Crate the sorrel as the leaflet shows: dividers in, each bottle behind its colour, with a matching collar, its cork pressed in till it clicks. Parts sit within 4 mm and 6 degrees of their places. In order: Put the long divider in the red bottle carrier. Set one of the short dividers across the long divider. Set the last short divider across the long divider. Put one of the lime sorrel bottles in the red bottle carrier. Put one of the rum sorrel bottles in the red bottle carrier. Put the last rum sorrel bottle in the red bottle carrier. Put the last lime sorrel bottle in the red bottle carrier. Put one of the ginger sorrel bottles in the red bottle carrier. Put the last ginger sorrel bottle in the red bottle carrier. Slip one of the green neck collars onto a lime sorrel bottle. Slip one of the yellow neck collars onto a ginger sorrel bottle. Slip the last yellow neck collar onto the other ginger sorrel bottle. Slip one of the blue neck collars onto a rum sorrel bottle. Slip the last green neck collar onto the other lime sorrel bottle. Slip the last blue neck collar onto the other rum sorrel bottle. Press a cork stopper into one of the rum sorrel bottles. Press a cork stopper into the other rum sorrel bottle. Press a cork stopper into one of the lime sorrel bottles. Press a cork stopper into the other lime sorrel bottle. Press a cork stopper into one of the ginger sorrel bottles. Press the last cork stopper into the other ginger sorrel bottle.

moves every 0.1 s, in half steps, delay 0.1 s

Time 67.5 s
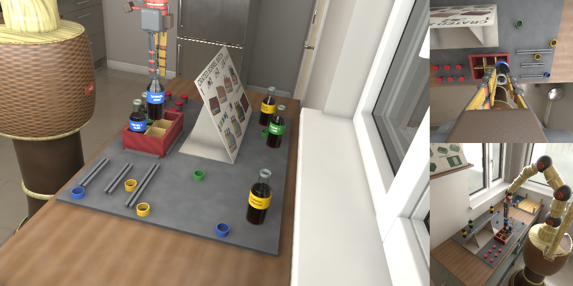C531 R464587488500600500477500403025e402437515

R497554501
R499554502
R496554502
R494554501
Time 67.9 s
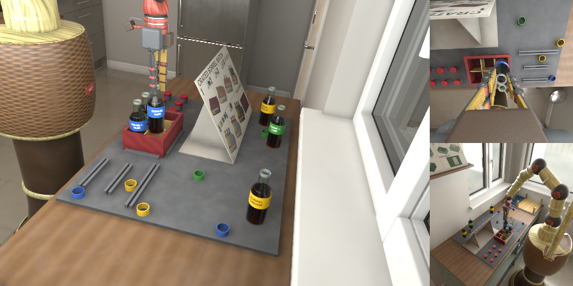C531 R464602488499600500477500403025e411445511

R497550501499500497500
R497548501
R497534501
R496520500
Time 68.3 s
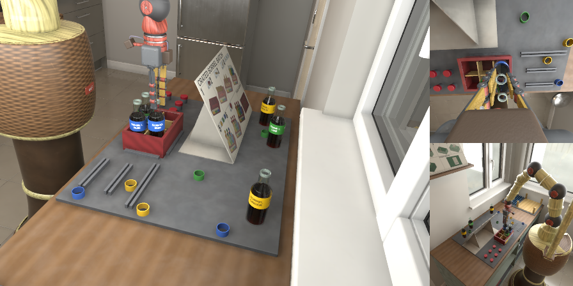C531 R464612488500600500477500403025e416450509

R498506499
R497498501
hold
hold
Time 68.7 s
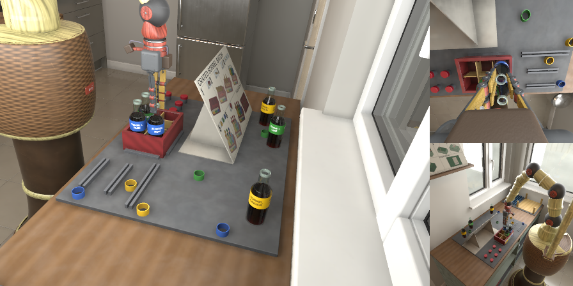C531 R464614488501600500477500403025e418452508

R497498501
R497500501
hold
R497500501
